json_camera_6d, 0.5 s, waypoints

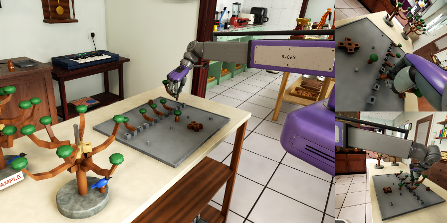R 40 -83 1201, -12 87 47, -69 27 -67, 7, tips 15 37 121, 23 60 122, 6 59 123, -8 28 65, -17 31 57. Base. Camera 531, 5 -91 -42
{"arm": {"position": [0.040, -0.083, 1.201], "rotation": [0.709, 0.410, -0.574, -0.694, 0.265, -0.669], "gripper": 0.007, "thumb": [0.015, 0.037, 0.121], "index": [0.023, 0.060, 0.122], "middle": [0.006, 0.059, 0.123], "ring": [-0.008, 0.028, 0.065], "little": [-0.017, 0.031, 0.057]}, "base": [0.000, 0.000, 0.000]}

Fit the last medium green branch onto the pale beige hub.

{"arm": {"position": [-0.011, -0.092, 1.040], "rotation": [0.213, 0.510, -0.834, -0.972, 0.021, -0.235], "gripper": 0.000, "thumb": [0.017, 0.053, 0.115], "index": [0.022, 0.054, 0.121], "middle": [0.005, 0.050, 0.119], "ring": [-0.008, 0.028, 0.065], "little": [-0.016, 0.031, 0.058]}, "base": [0.000, 0.000, 0.000]}
